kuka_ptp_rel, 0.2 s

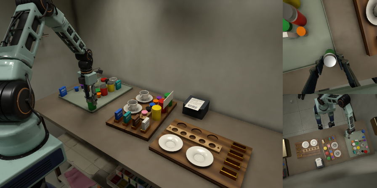R joints -37 47 -11 96 14 38 19, 494 251 848, 0 0 -100, -2 -100 0, 47. Torso joints 386. Base. Camera -110 -559 1424, 71 52 -49, 58 -81 -1

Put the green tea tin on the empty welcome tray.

PTP_REL {A1 -0.46, A2 -3.04, A3 -0.65, A4 0.25, A5 -0.77, A6 2.79, A7 0.56}
GRIP(44.2)
